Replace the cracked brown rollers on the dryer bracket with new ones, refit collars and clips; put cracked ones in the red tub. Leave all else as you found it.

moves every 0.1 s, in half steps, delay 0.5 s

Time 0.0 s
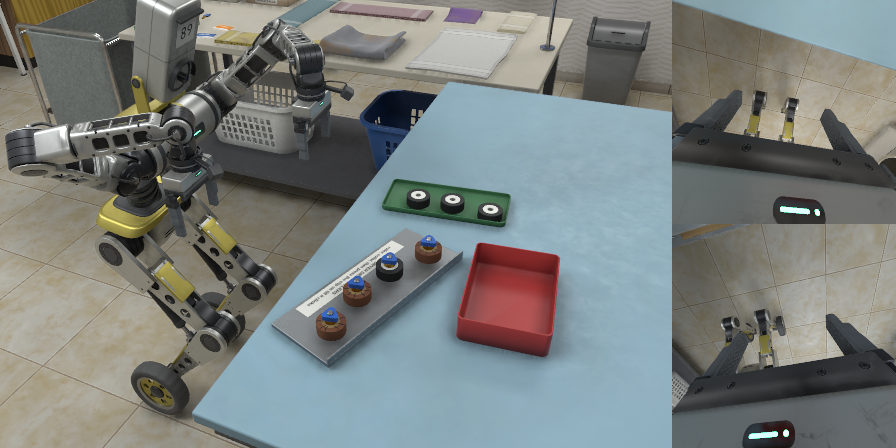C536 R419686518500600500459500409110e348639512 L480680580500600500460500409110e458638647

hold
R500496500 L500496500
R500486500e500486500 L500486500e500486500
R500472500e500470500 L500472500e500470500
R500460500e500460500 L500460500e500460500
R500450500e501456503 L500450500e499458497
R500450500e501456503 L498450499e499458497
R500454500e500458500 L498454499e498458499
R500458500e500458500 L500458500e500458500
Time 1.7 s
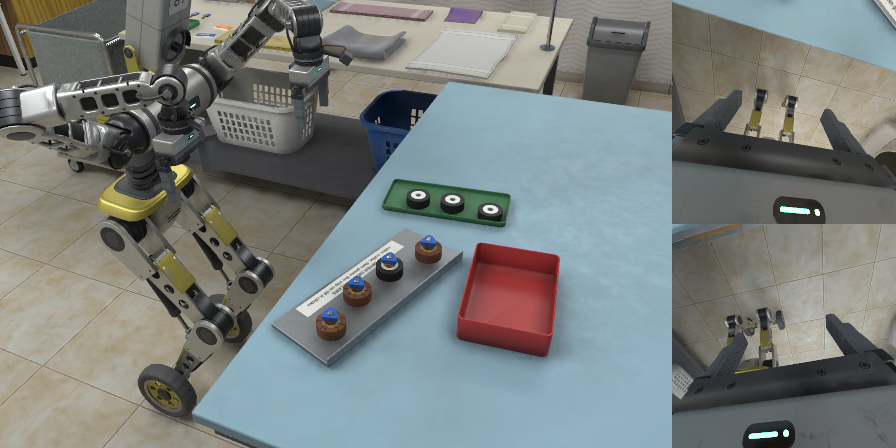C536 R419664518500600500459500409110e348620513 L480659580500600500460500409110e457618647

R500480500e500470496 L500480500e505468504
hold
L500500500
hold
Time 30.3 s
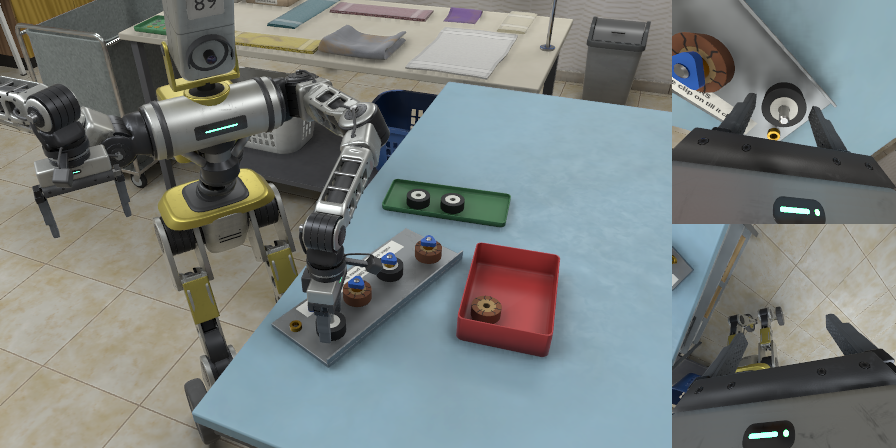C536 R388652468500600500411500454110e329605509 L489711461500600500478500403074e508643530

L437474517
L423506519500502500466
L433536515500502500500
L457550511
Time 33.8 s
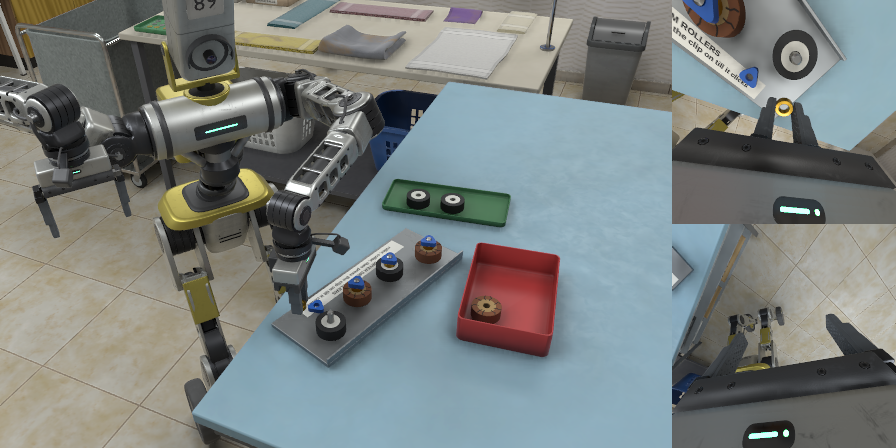C536 R388652468500600500411500454110e329605509 L479700464500600500476500403023e507637530

hold
hold
L499508497
L499518497
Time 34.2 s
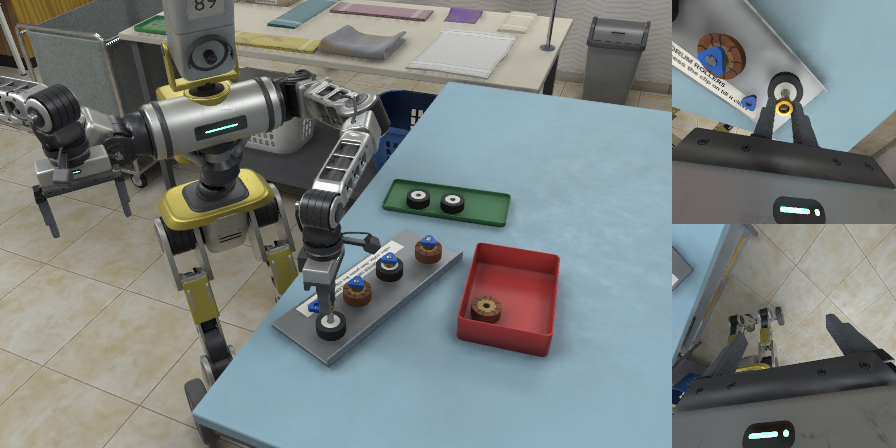C536 R388652468500600500411500454110e329605509 L488699462500600500476500403023e509638531

L500528500
L500532500
L500528500
L500518500
L500508500
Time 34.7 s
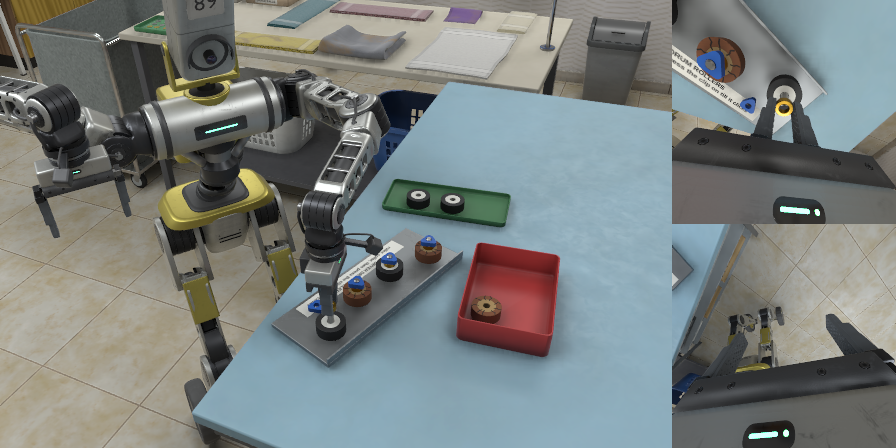C536 R388652468500600500411500454110e329605509 L489701461500600500476500403023e508639530

L500504500
hold
hold
L500500500500500500517
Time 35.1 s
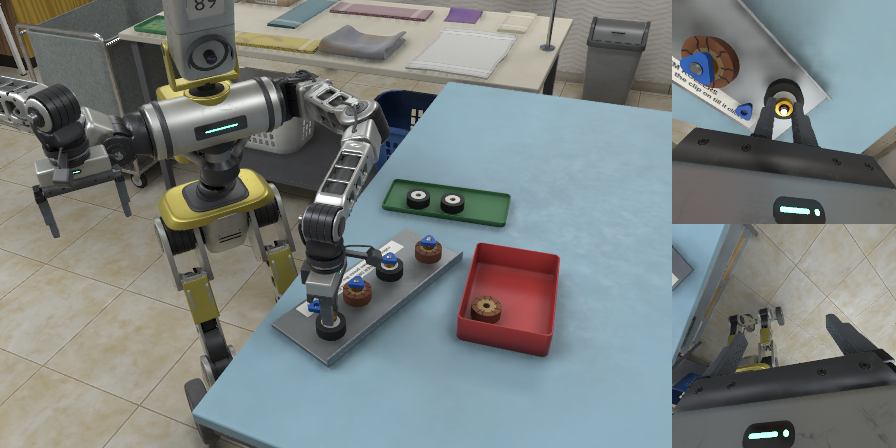C536 R388652468500600500411500454110e329605509 L489707461500600500476500403023e509642530

hold
hold
hold
L500488500
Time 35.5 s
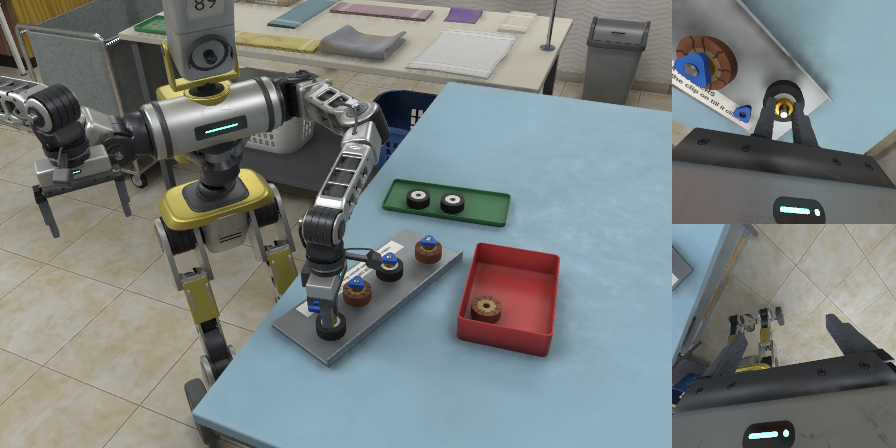C536 R388652468500600500411500454110e329605509 L489707461500600500476500403023e509642530

L500468500e496476503
L492456518
L480460548
L471486572
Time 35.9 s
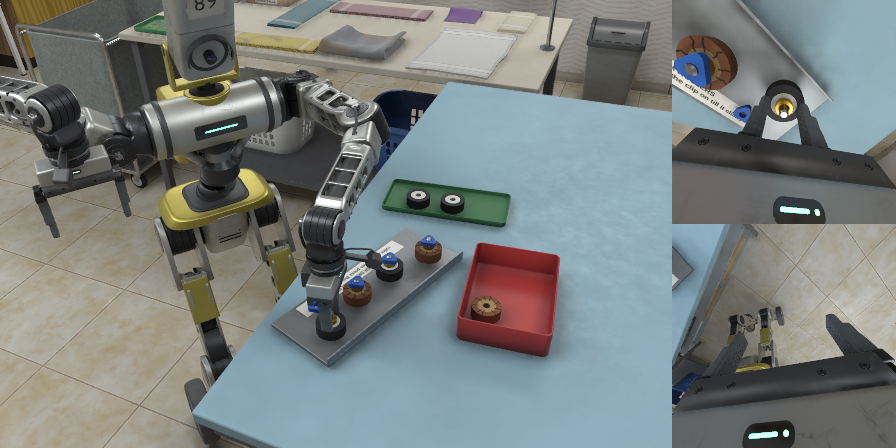C536 R388652468500600500411500454110e329605509 L489708461500600500476500403040e509642530

L467520580502502501500
L472542564502502501506
L486546535
L494538513
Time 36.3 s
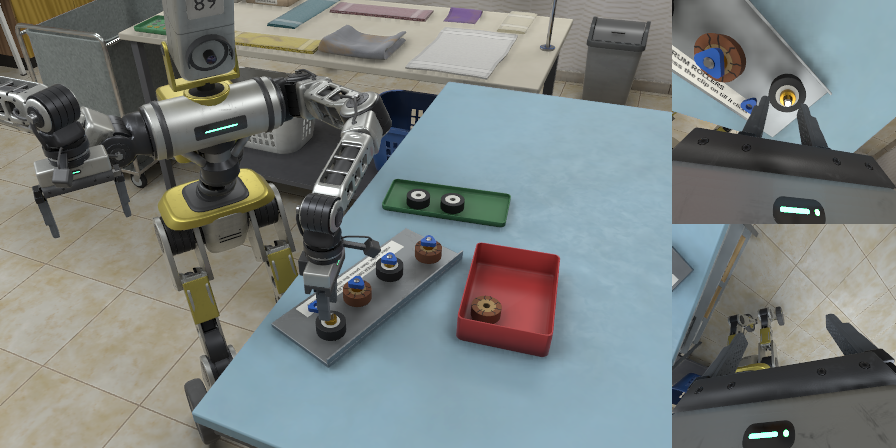C536 R388652468500600500411500454110e329605509 L487701464500600500476500403040e509638531

L498522504
L500510500
hold
hold
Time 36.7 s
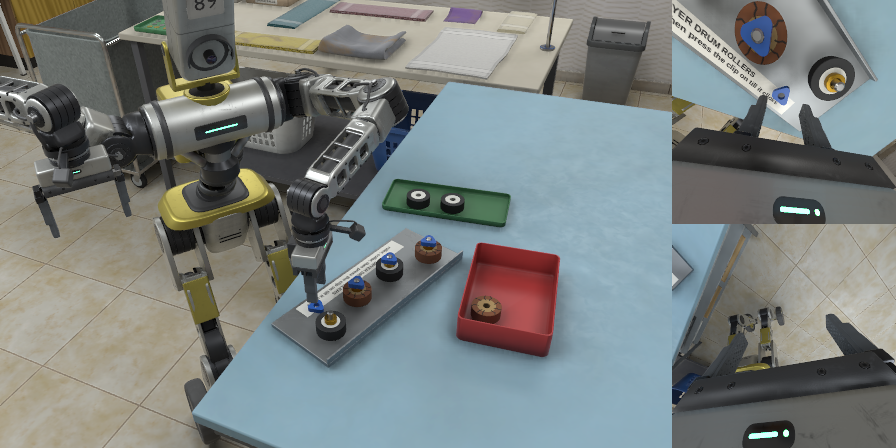C536 R388652468500600500411500454110e329605509 L481706479500600500475500403046e519634538

hold
L500518500
L501534498
L501532498
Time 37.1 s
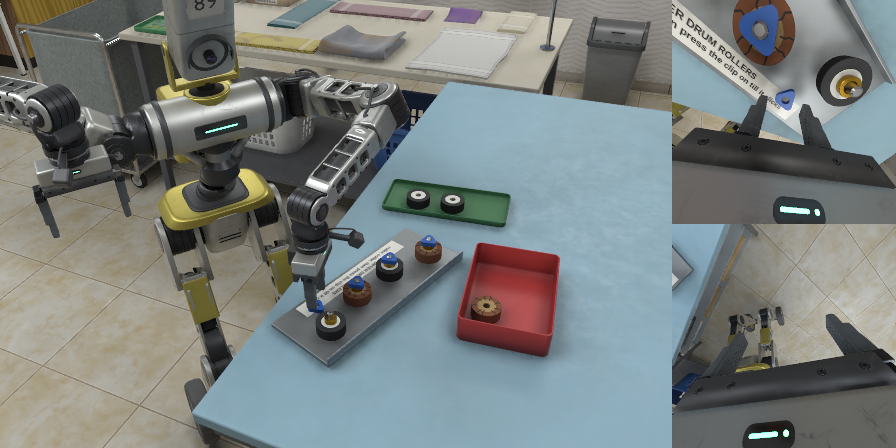C536 R388652468500600500411500454110e329605509 L481710479500600500475500403046e519636538

L500520500
hold
hold
L500500500
L500500500500500500460
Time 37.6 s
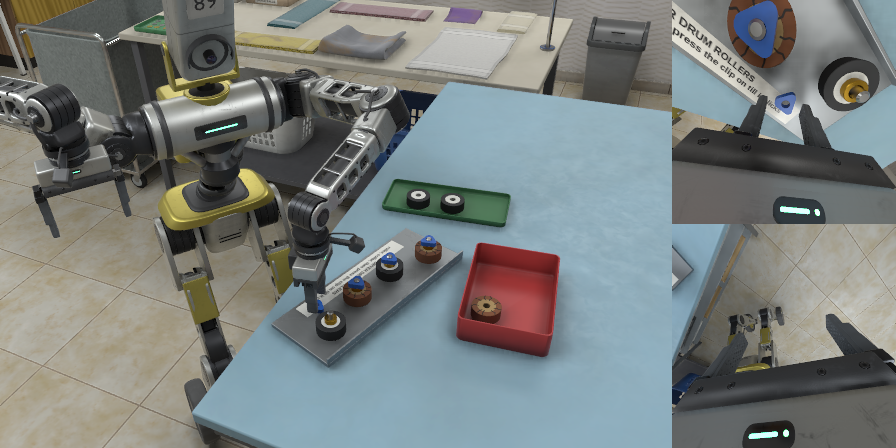C536 R388652468500600500411500454110e329605509 L481713479500600500475500403046e519638537

L500500500500500500460
L500500500500500500472
hold
hold
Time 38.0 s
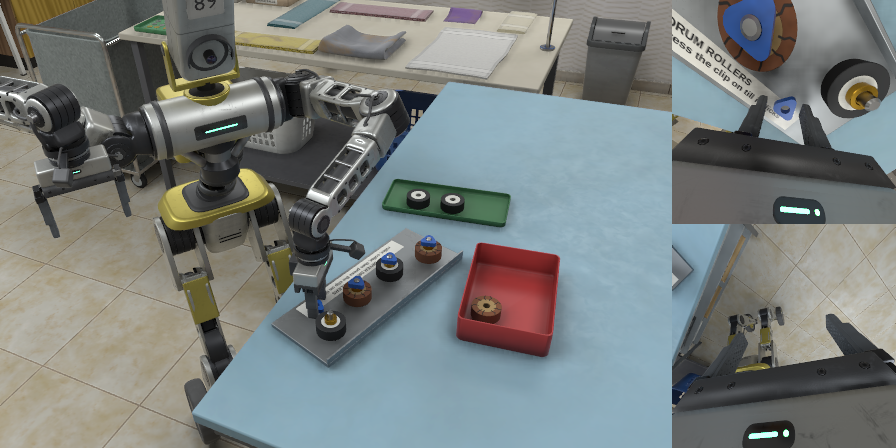C536 R388652468500600500411500454110e329605509 L481716479500600500475500403046e519639537

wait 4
L500480500
L501458498
L504434491
L510426478
L521440450e475480488
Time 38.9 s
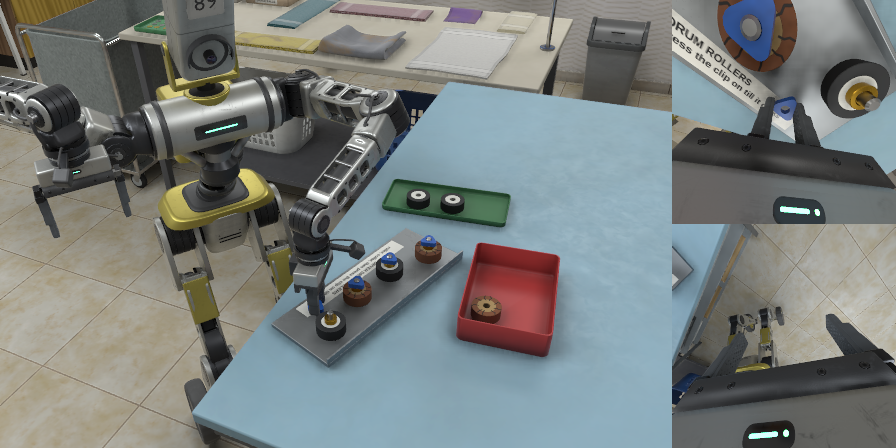C536 R388652468500600500411500454110e329605509 L481716479500600500475500403027e519639537

L529466429
L530488432
L521500450
L514504471
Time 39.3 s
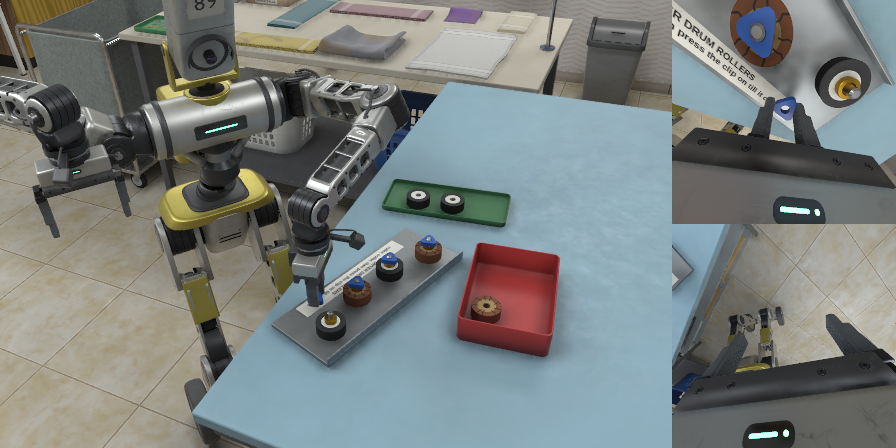C536 R388652468500600500411500454110e329605509 L482708478500600500475500403027e519636538

L507504486
hold
L501502498
hold
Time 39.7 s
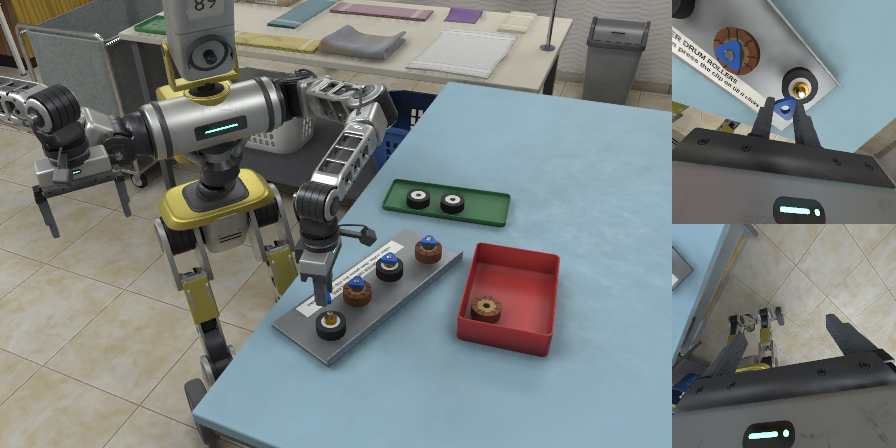C536 R388652468500600500411500454110e329605509 L488699465500600501475501403027e510636532

hold
L500508500
L500518500
L502524501
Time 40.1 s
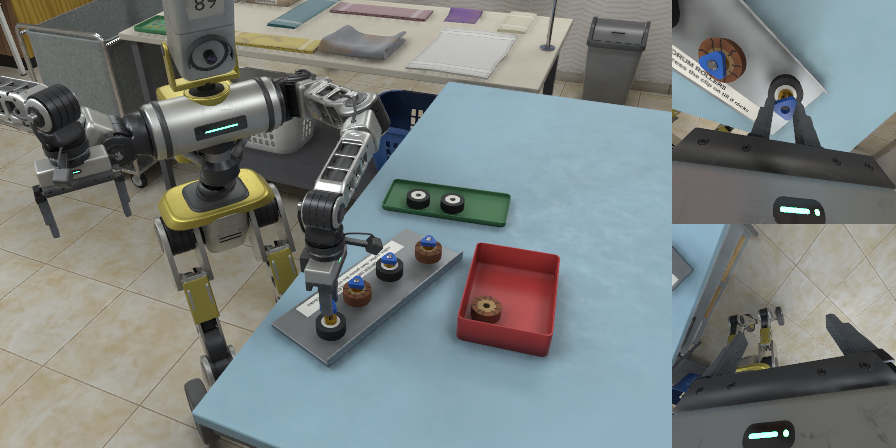C536 R388652468500600500411500454110e329605509 L489700462500600500475500403027e509637531

L502526501
L500532500
L500532500
L500534500
L500538500
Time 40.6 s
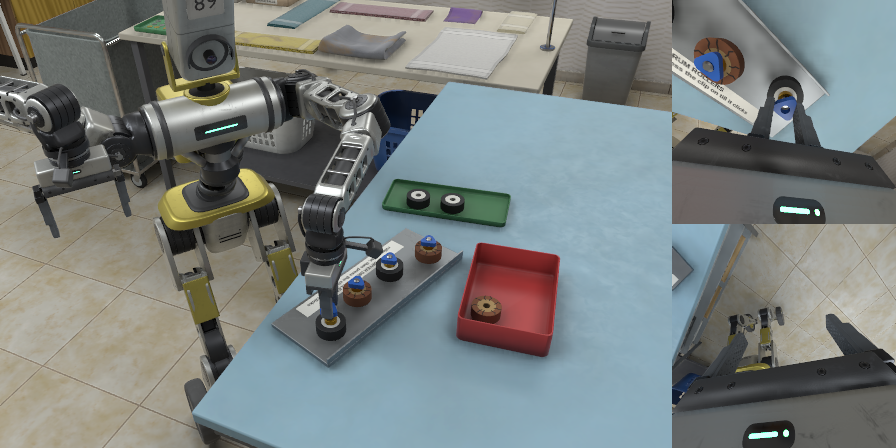C536 R388652468500600500411500454110e329605509 L489702462500600500475500403027e509638531

hold
L500536500
L500522500502500501500
L500506500
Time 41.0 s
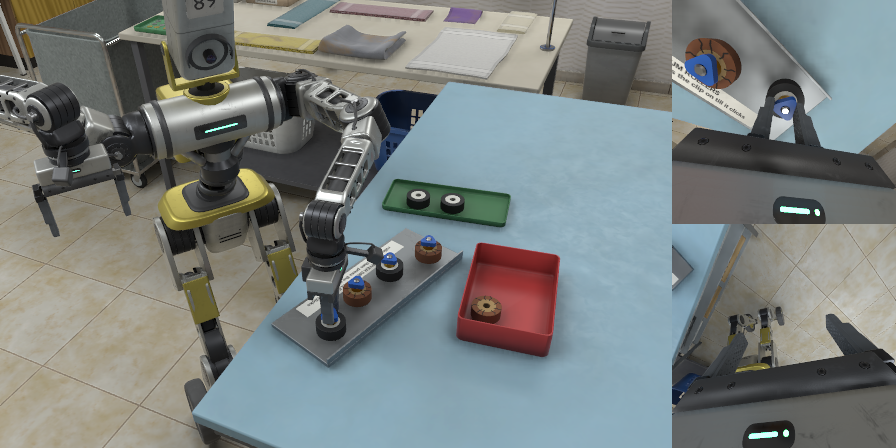C536 R388652469500600500411500454110e329605509 L489705462500600499475499403027e509640530

L500498500
L500492500
hold
hold
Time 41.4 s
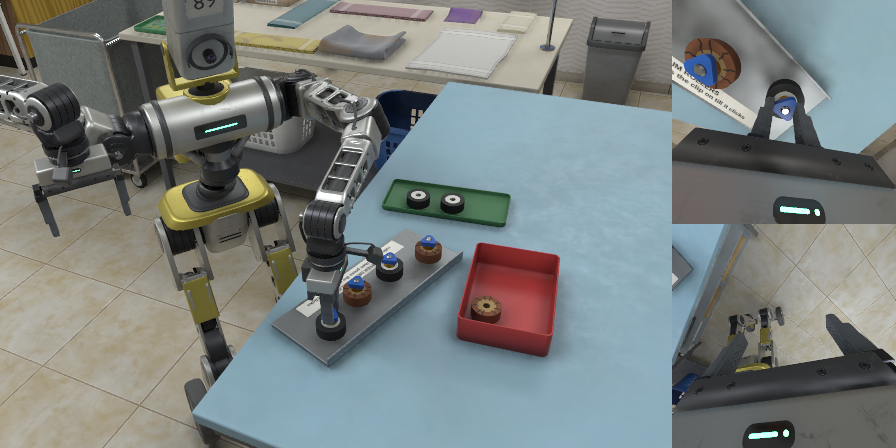C536 R388652469500600500411500454110e329605509 L489705462500600499475499403027e509640530

hold
L500492500500500500519
hold
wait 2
L499496502
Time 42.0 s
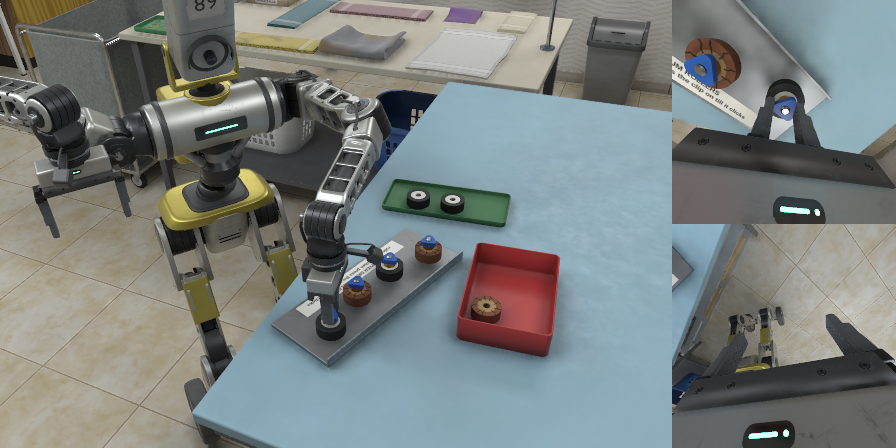C536 R388652468500600500411500454110e329605509 L489705462500600500475500403027e509640531

L500478504
L511468523
L528476553
L543490573
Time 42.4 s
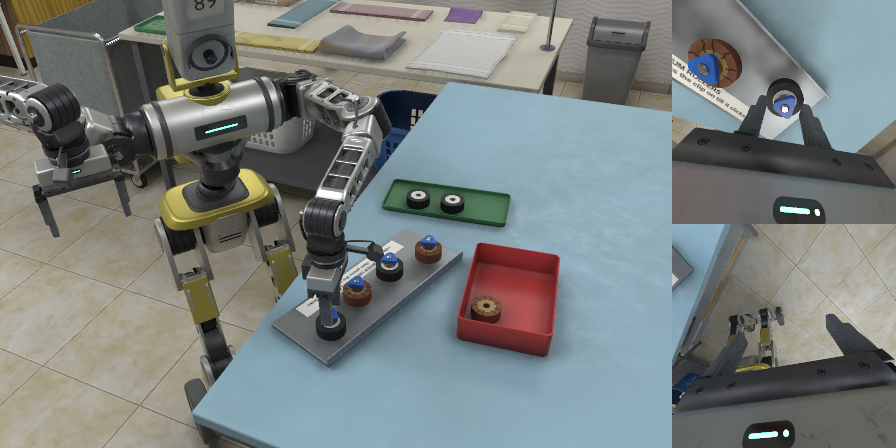C536 R388652468500600500411500454110e329605509 L489704462500600499475499403046e509639531

L546498581e570474568
L539502571
L526502552
L517502530
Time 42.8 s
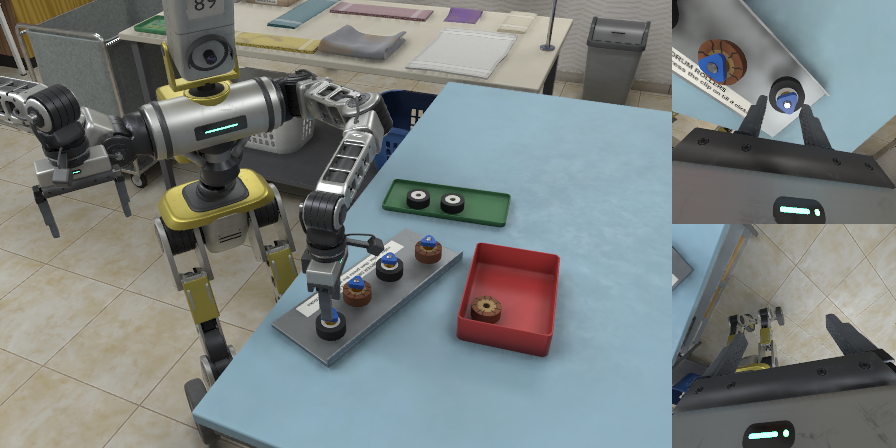C536 R388652468500600500411500454110e329605509 L490700464500600500475500403046e511637532

L510502516
hold
L501502503
hold
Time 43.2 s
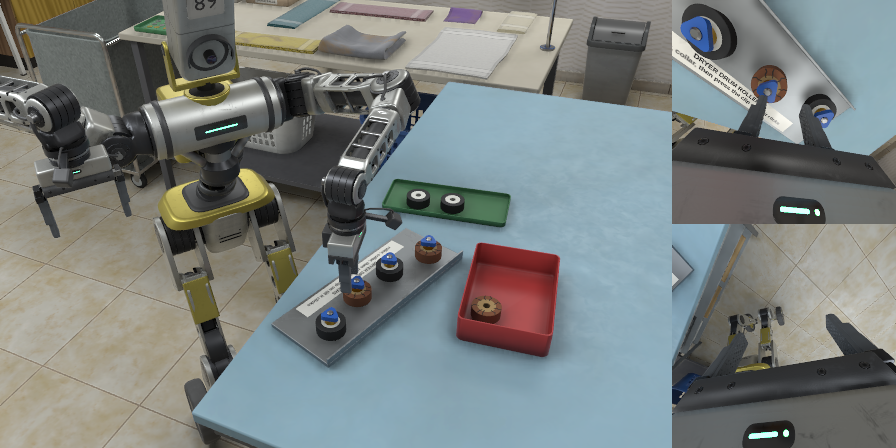C536 R388652468500600500411500454110e329605509 L500699481500600499475499403046e528632548

hold
hold
L502516501500498500500
L502532501
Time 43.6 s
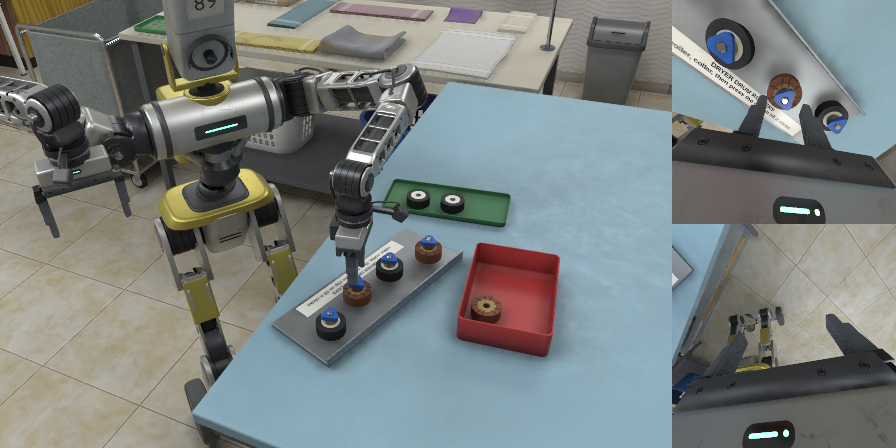C536 R388652468500600500411500454110e329605509 L502699484500600500475500403046e529631550

L500532500
L500520500
hold
L500502500
L500500500500500500460
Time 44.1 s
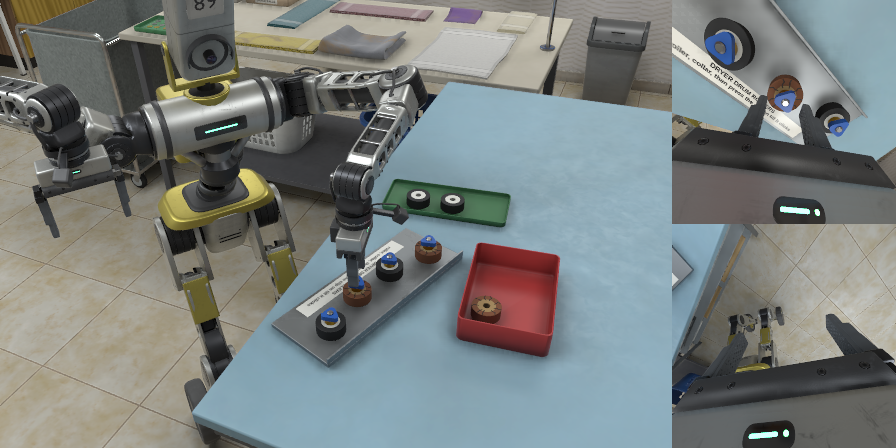C536 R388652468500600500411500454110e329605509 L502701484500600500476500403046e529632550

L500500500500500500460
L500500500500500500469
hold
hold
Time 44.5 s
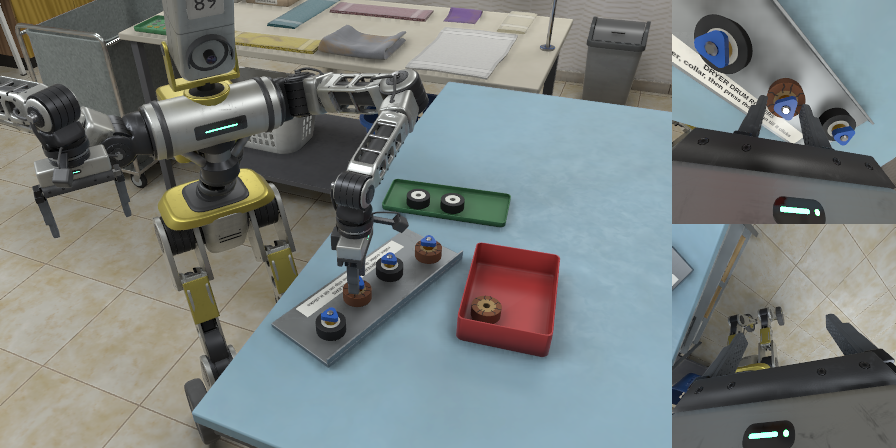C536 R388652468500600500411500454110e329605509 L502705484500600500476500403046e530634549

hold
L500486500
L501472503
L499458511
L496446527
L493476557
L493500581
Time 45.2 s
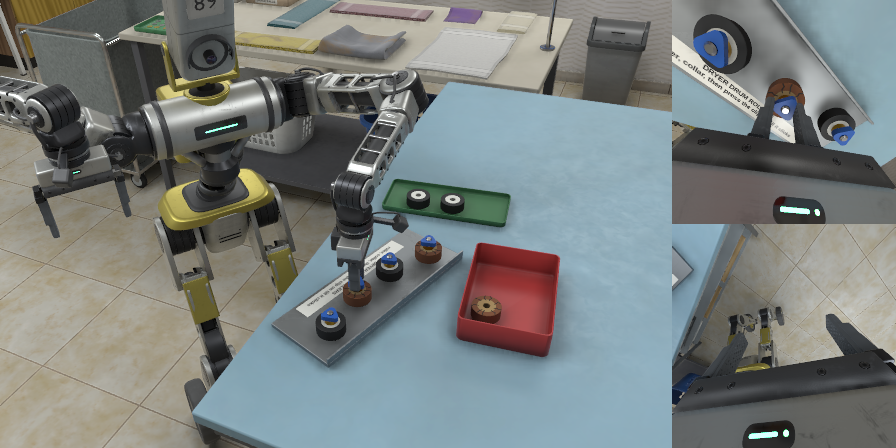C536 R388652468500600500411500454110e329605509 L502705484500600500476500403027e530634549

L493534581e531502552
L495564564e522516533
L496578536e512524508
L499572517e508530497
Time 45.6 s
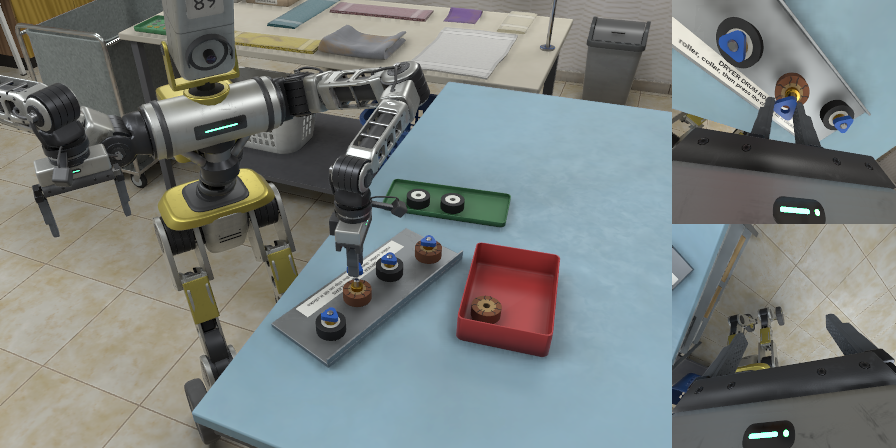C536 R388652468500600500411500454110e329605509 L501698490500600499476499403027e532630555

L500548504e501524489
L500526500500500500519
L498510499
hold
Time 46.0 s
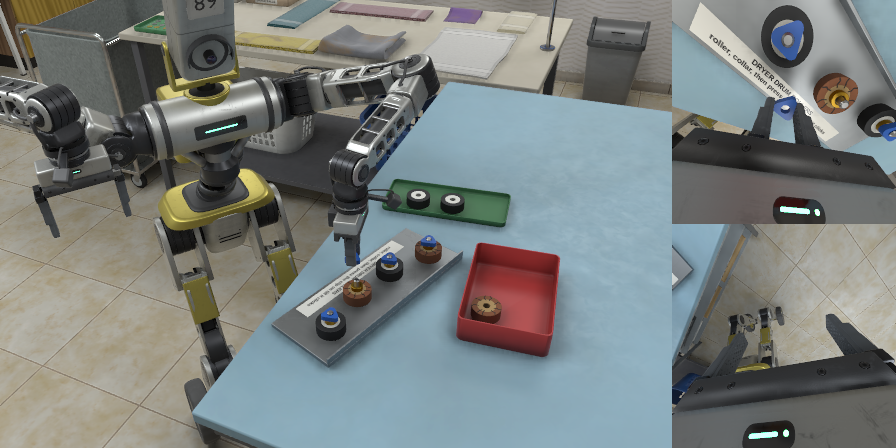C536 R388652468500600500411500454110e329605509 L500709504500600500476500403027e538633562

L500500500
hold
hold
L501480498
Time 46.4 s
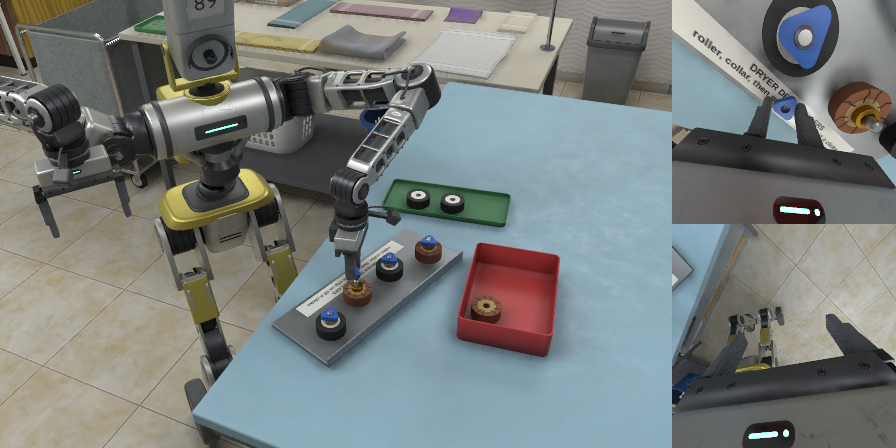C536 R388652468500600500411500454110e329605509 L500716505500600500476500403045e538636561

L501458498
L501436489
L503426475
L505438447
L505462423500500500494
L506494417
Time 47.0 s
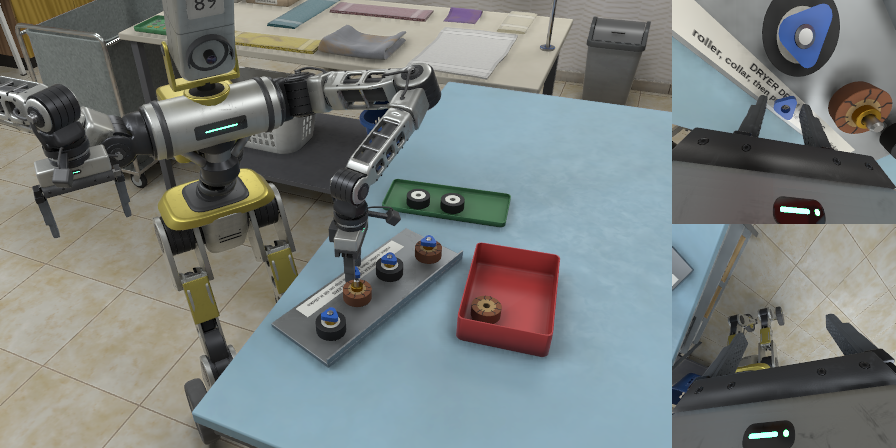C536 R388652468500600500411500454110e329605509 L500715505500600500476500403046e538636561

L505516427e466512445
L505534456
L503542484
L501534498
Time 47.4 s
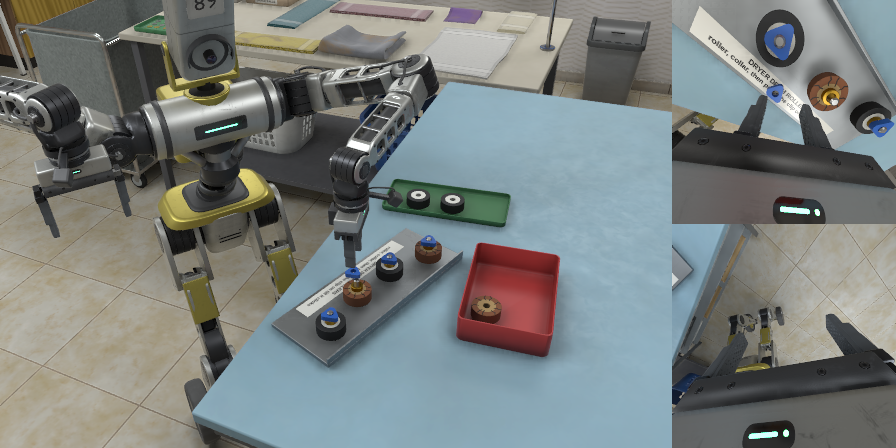C536 R388652468500600500411500454110e329605509 L501700496500600500476500403046e534631557

L500520500
hold
hold
hold
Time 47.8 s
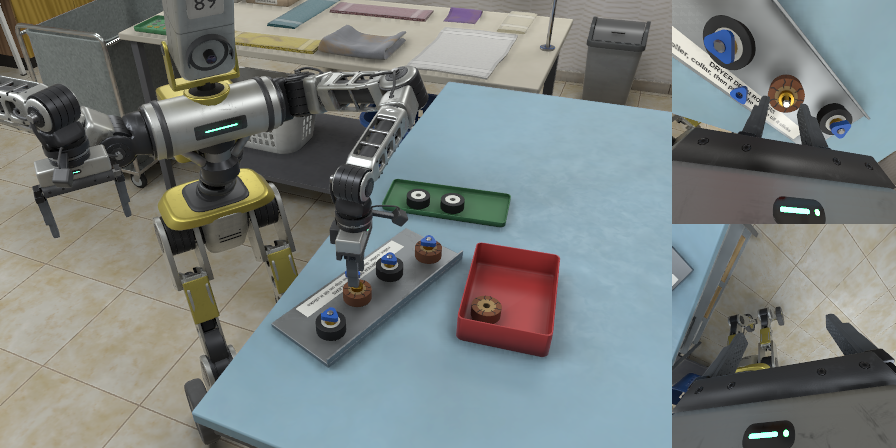C536 R388652468500600500411500454110e329605509 L502703484500600500476500403040e529633549

L500500500500500500460
hold
hold
hold
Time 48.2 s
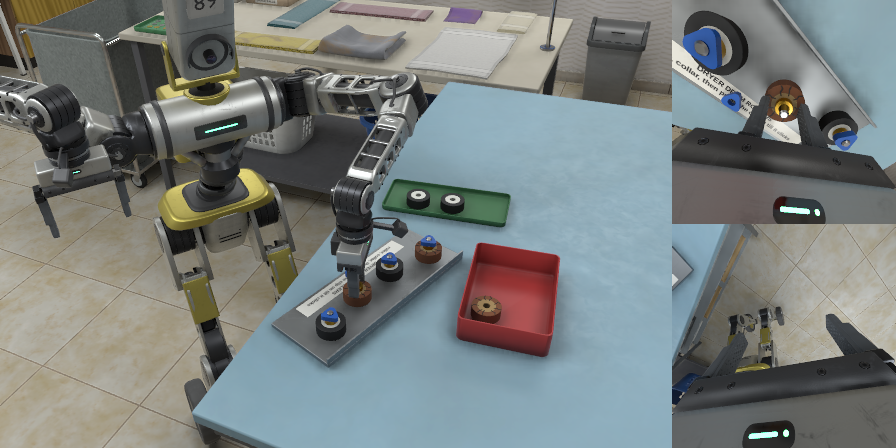C536 R388652468500600500411500454110e329605509 L502708483500600500476500403040e529636548

hold
hold
L500482500
L500464500
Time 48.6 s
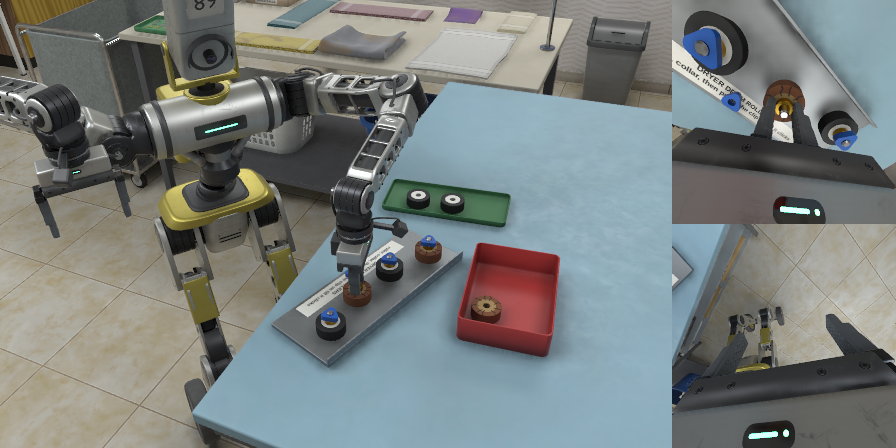C536 R388652468500600500411500454110e329605509 L502708483500600500476500403023e529636548

L493454501
L480458500
L447472500
L420496500
L423534499e471500469
L443566500
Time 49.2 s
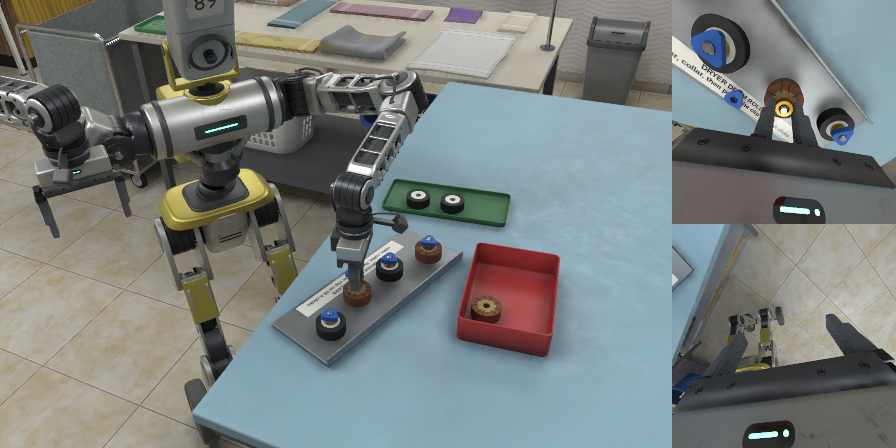C536 R388652468500600500411500454110e329605509 L502703483500600500476500403023e529633549

L469576501
L488570501
L497548501
L500526500500500500517
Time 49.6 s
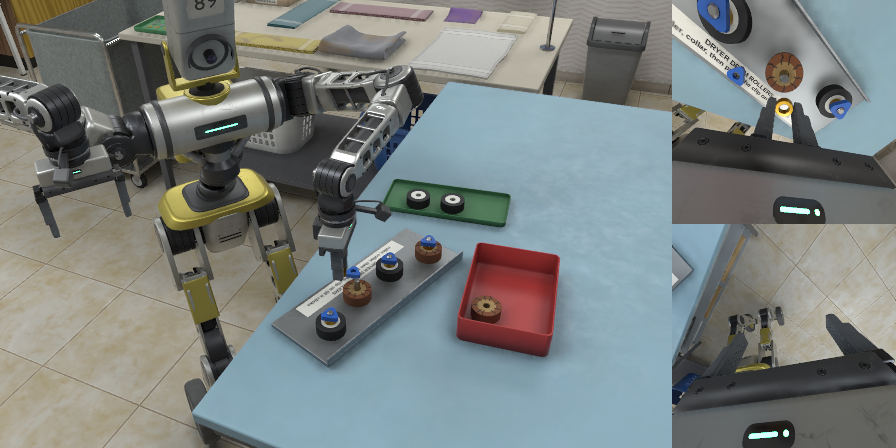C536 R388652468500600500411500454110e329605509 L489699484500600500476500403022e524631544

hold
L500502500
hold
hold
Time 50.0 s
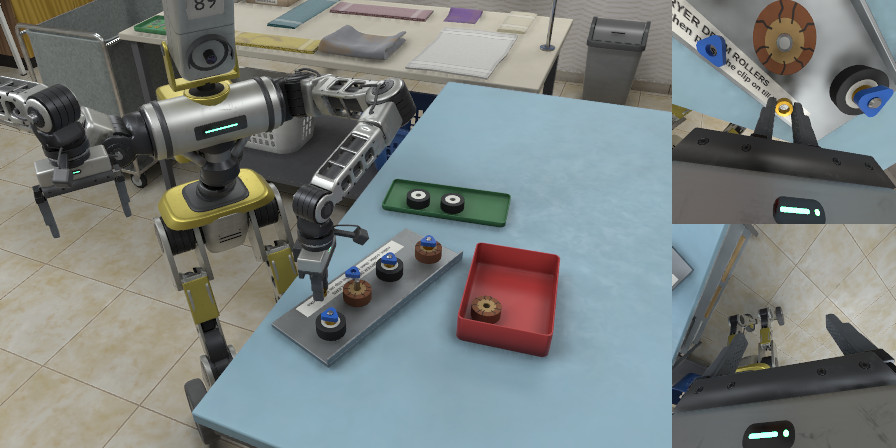C536 R388652468500600500411500454110e329605509 L483713484500600500476500403022e522636541

hold
L500478500
L502454501
L509430500498500495500
L522420499498500486500
L538436498496500476500
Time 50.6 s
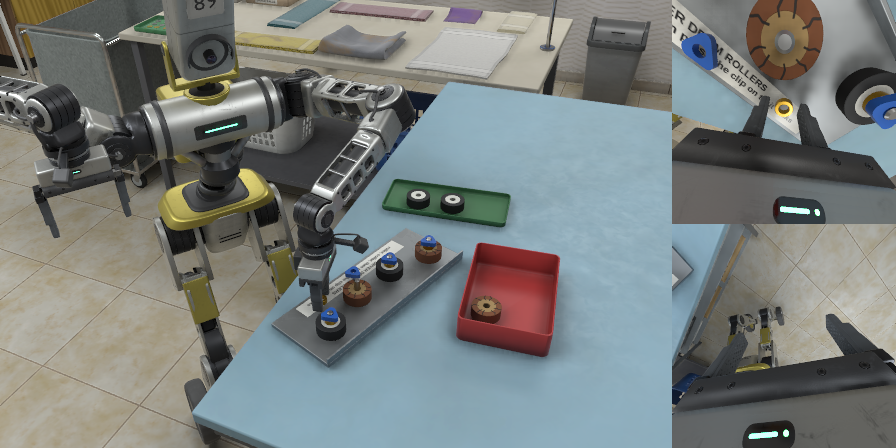C536 R388652468500600500411500454110e329605509 L483716484500600500476500403039e522638540

L551466500493500468534
L557490500492500465500
L558502498492500465500e488476501
L549520499492500470500
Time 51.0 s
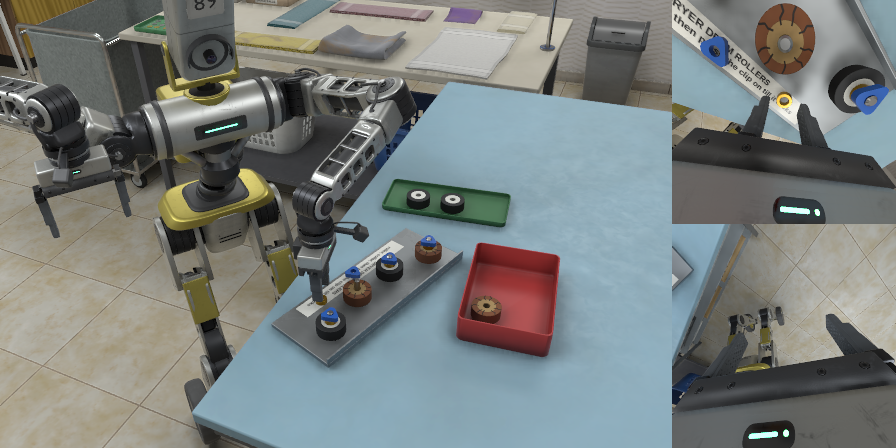C536 R388652468500600500411500454110e329605509 L485705484503600499476500403039e522631543

L536538499495500478500
L520550500498500486500
L509548500
L500536500
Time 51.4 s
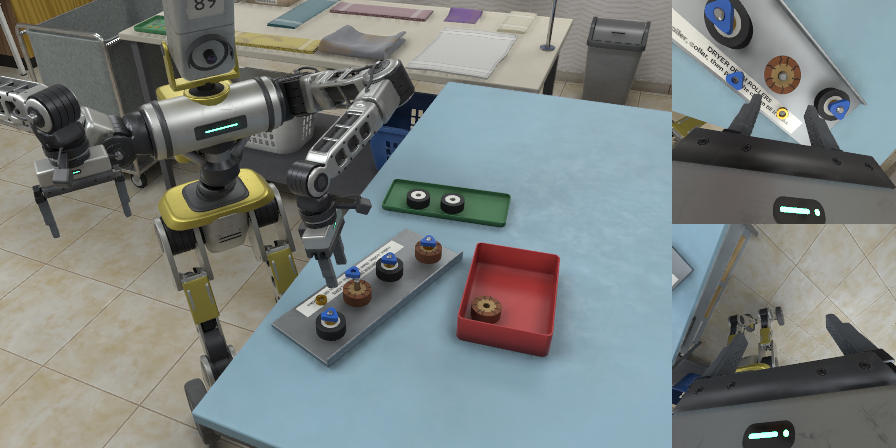C536 R388652468500600500411500454110e329605509 L494698484523597494476500403074e521626544

L500520500
L500508500
L500502500
hold
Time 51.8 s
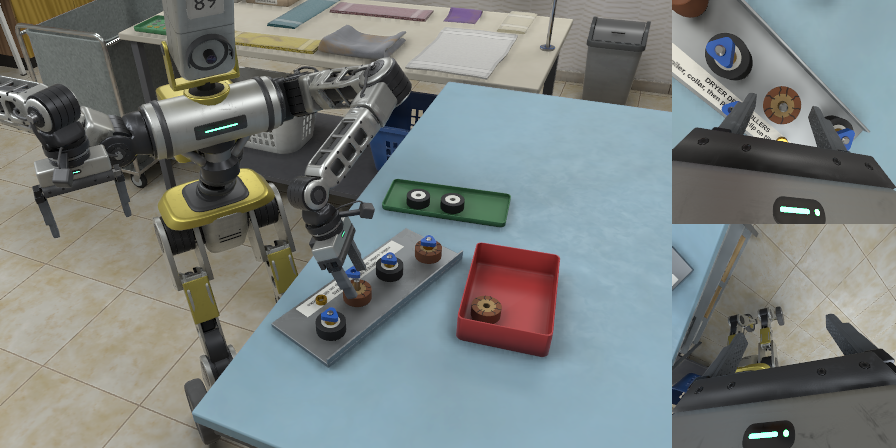C536 R388652468500600500411500454110e329605509 L502705483539592491476500403073e519626542

L500500500500500500460
L500500500500500500460
L500500500500500500460
L500500500500500500490
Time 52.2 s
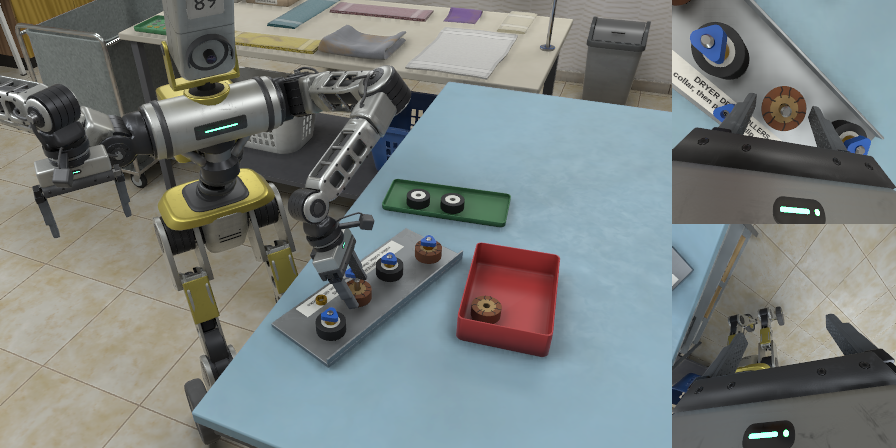C536 R388652468500600500411500454110e329605509 L503711483540591490476500403073e519629541

L500500500500500500490
L500500500500500500490
hold
hold
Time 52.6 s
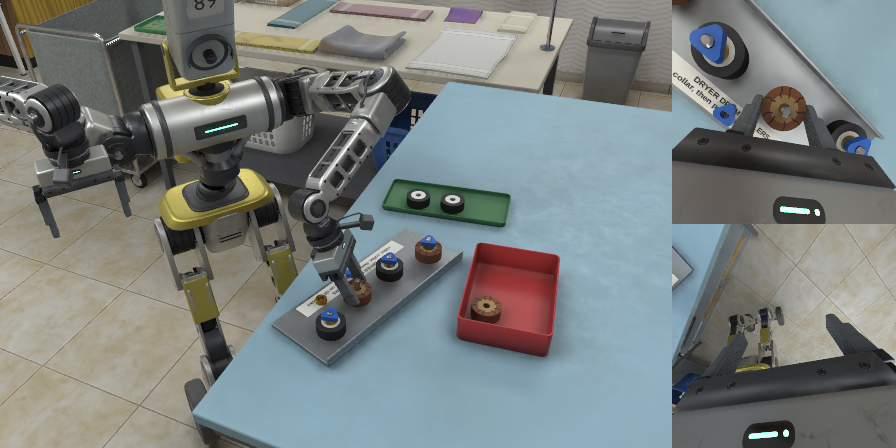C536 R388652468500600500411500454110e329605509 L503711483540591490476500403056e519629541

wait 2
L500482500
L500462500
L500448500
L502446501
L509444500
L525448498
L554464499500502500500
L579480497e529496533
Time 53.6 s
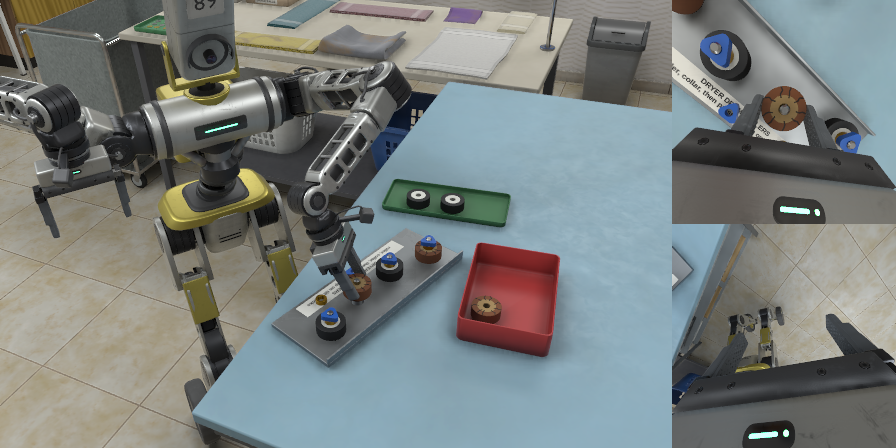C536 R388652468500600500411500454110e329605509 L503706483540591490476500403056e519627542

L597492495500502500500e532504535
L605496494500502500500e533512533
L608500495500502500500e530516530
L607502497500504500500
